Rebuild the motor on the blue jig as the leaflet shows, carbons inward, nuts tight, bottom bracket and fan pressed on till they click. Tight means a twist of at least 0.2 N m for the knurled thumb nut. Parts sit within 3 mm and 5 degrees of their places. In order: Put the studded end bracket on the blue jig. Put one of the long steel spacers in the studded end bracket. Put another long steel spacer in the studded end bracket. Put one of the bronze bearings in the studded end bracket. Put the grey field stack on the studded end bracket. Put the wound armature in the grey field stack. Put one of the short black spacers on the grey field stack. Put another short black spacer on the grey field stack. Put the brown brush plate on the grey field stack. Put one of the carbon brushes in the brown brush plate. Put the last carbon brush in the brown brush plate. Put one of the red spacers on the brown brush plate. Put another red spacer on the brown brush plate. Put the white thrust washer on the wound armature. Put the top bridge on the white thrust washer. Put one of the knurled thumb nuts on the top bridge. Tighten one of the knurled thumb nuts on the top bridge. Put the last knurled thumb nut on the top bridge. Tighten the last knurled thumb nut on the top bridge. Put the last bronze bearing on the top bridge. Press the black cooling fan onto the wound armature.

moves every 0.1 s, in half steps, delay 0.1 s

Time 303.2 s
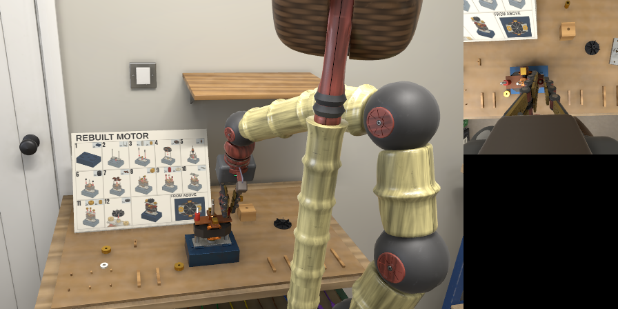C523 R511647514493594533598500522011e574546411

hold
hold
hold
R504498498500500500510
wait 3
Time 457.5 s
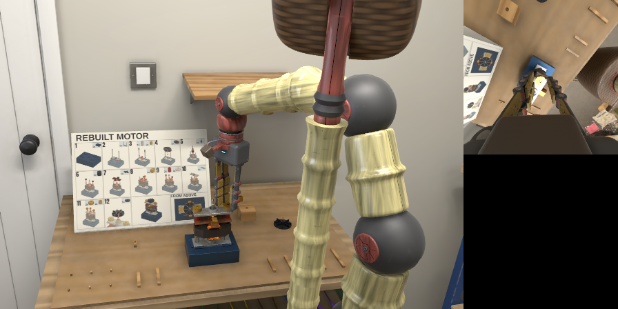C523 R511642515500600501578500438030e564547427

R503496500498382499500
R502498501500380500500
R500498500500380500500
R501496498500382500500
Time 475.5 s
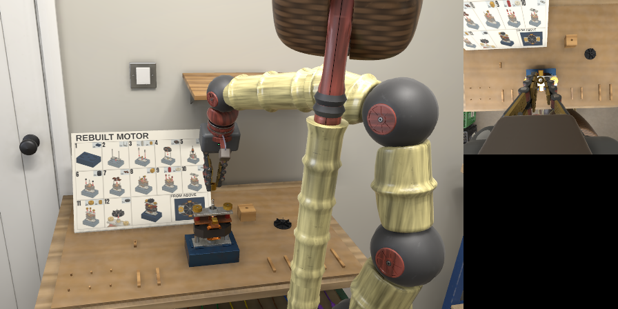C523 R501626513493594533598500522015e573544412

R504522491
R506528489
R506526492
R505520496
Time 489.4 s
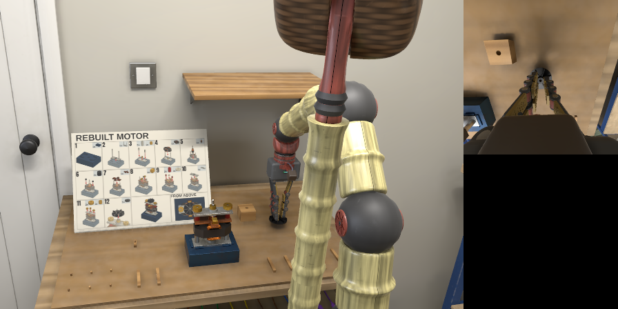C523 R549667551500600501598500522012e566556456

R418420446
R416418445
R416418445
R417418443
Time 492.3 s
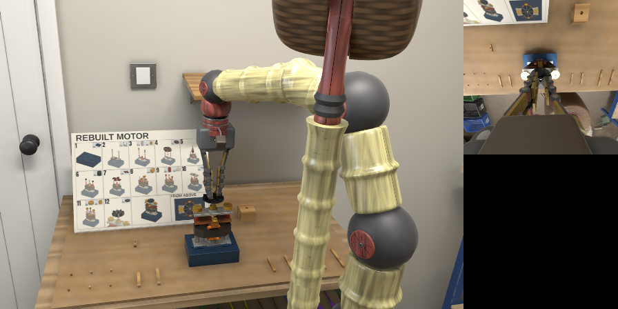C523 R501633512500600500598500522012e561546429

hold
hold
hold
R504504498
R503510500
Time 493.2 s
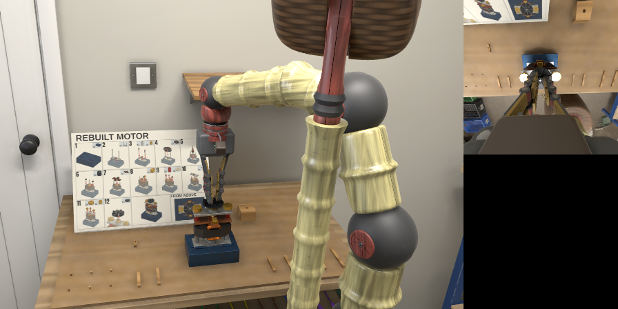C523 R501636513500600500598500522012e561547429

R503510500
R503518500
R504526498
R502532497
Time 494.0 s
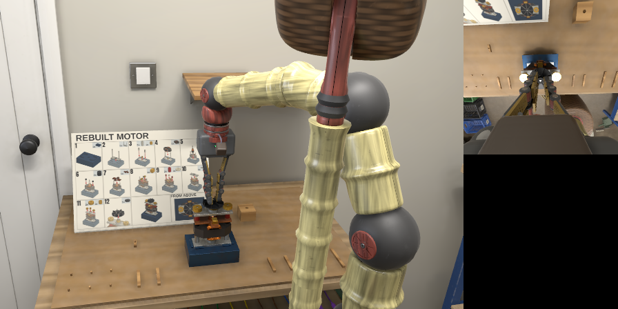C523 R501636513499600501598501522012e560547429

R504514498
R504504498
R504496498
R505494496
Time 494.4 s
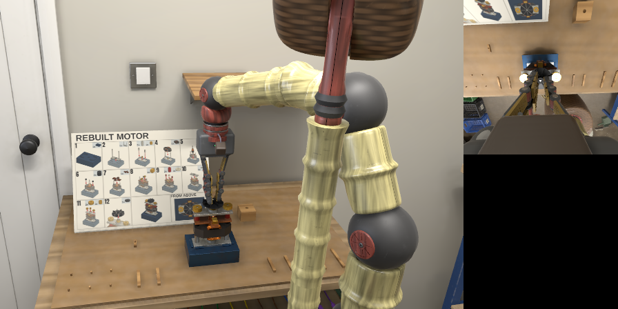C523 R501636513500600500598500522012e560547430

hold
hold
hold
hold
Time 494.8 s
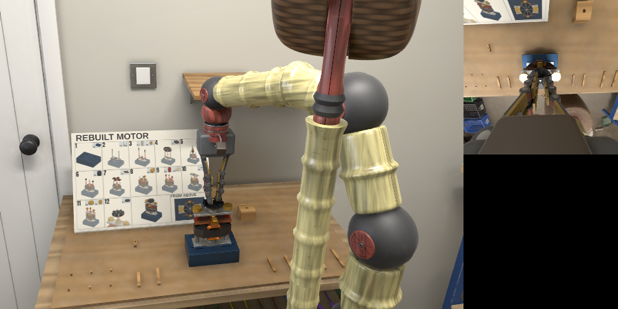C523 R501636513500600500598500522012e561547429

R501496498
R501498498498500499512
hold
R504498498
hold
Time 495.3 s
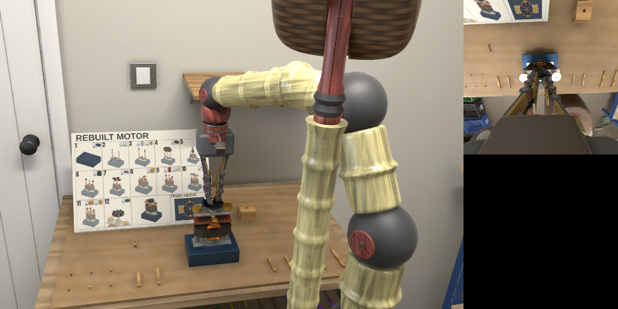C523 R501636512500600500598500522014e561547429

hold
hold
R503498500
R503488500
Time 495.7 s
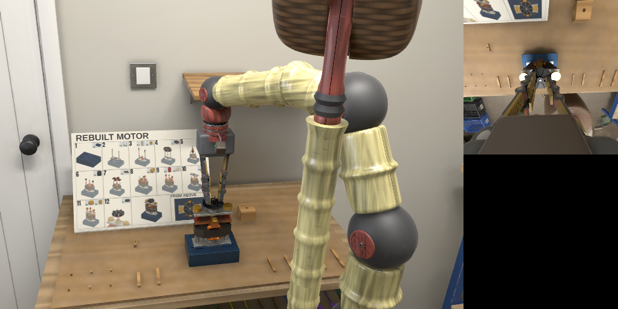C523 R501636512500600499598500522024e561547429

R502472497500500500540
R504450488502500501540
R510434477502500501540
R511426468500500500540
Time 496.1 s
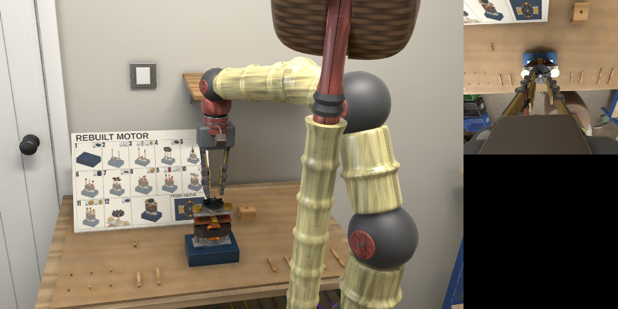C523 R501627510500600500598500522025e563545426

R511432466500500500540
R509450472500500500540
R507466480500500500540
R504482491499500502540
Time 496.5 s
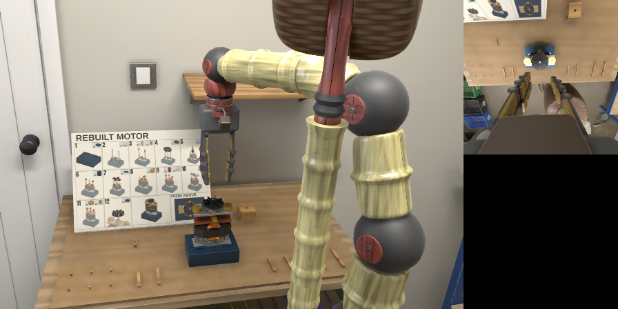C523 R503617504500600501598500522050e566544421

R502492497497500500540
R503498500498500499536
hold
hold
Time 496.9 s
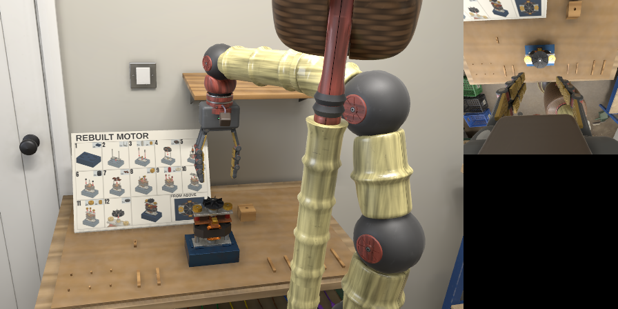C523 R503615504500600500598500522080e566544421

hold
hold
hold
hold
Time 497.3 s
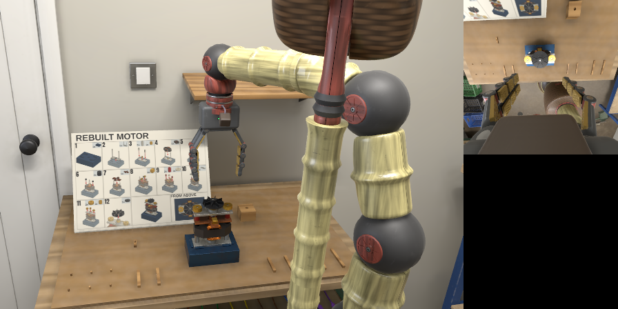C523 R503615504500600500598500522099e566544421

hold
hold
hold
hold
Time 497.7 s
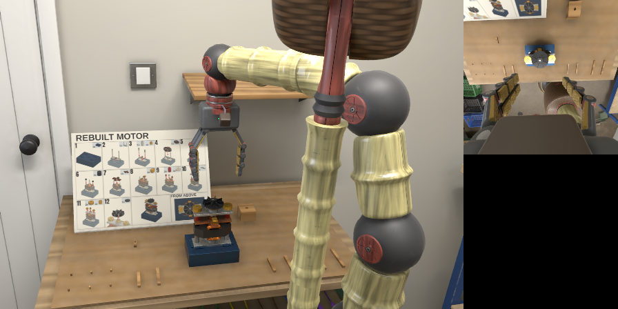C523 R503615504500600500598500522099e566544421

hold
hold
hold
hold
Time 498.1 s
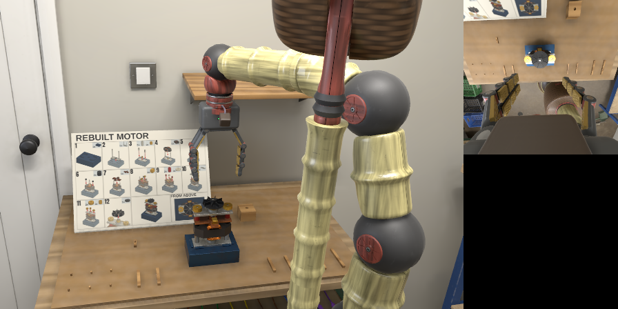C523 R503615504500600500598500522099e566544421

done
